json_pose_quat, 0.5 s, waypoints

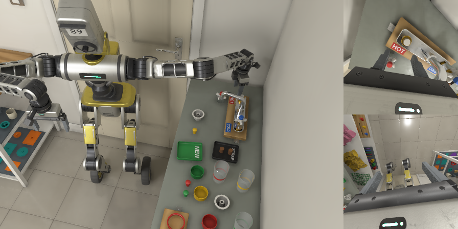R 388 -110 258, 0 0 -100, 0 -100 0, 110. L -33 700 108, 0 0 -100, 99 17 0, 58. Camera 1116 371 1190, -66 -1 -75, -3 100 2
{"right": {"position": [0.388, -0.110, 0.258], "rotation": [0.000, 1.000, -0.001, 0.000], "gripper": 0.110}, "left": {"position": [-0.033, 0.700, 0.108], "rotation": [0.002, -0.643, -0.766, 0.000], "gripper": 0.058}}

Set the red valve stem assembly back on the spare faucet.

{"right": {"position": [0.388, -0.111, 0.258], "rotation": [0.000, 1.000, -0.001, -0.001]}, "left": {"position": [-0.048, 0.626, 0.099], "rotation": [0.002, -0.643, -0.766, 0.001]}}
